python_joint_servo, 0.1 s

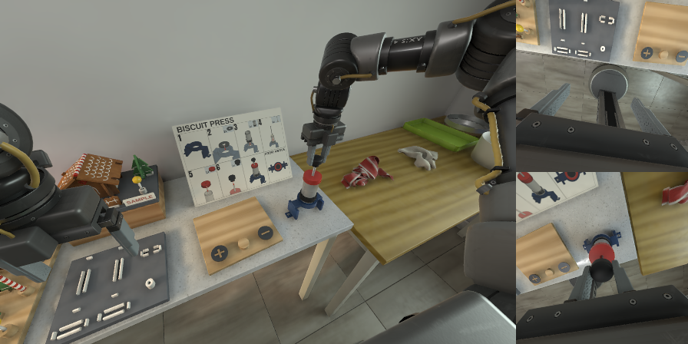R joints 130 37 -131 97 -72 29 -36, 537 -355 1082, 0 0 -100, -2 -100 0, 36. L joints 142 29 -105 137 -62 38 -158, 343 173 1153, 0 0 -100, 0 -100 0, 110. Torso joints 735. Base. Camera 131 -27 1441, 73 -24 -64, -31 -95 0
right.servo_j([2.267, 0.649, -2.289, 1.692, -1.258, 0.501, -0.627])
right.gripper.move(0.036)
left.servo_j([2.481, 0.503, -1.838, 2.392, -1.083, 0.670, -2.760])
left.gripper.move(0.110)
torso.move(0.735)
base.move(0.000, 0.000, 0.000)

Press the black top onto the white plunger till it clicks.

right.servo_j([2.258, 0.653, -2.288, 1.699, -1.251, 0.490, -0.621])
right.gripper.move(0.026)
